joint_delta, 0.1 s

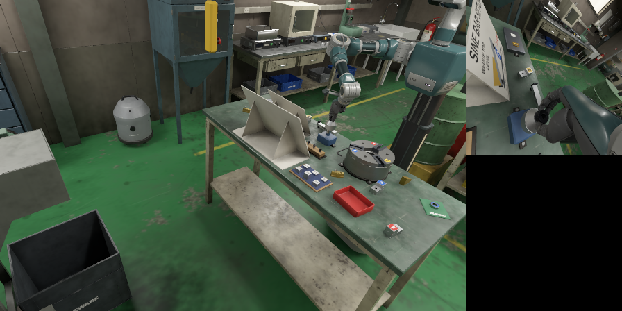R joints 93 29 -113 95 -81 104 13, 457 -145 970, 0 0 -100, -62 -79 0, 20, tips 15 29 124, 24 65 125, 6 64 125, -10 41 57, -22 41 52. Torso joints 779. Base. Camera 1560 752 1618, -41 -71 -58, -89 46 6

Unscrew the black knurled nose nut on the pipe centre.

R546499451608369476310485t501513496i498492497m500494498r500501499l500500500 T495 B500500500
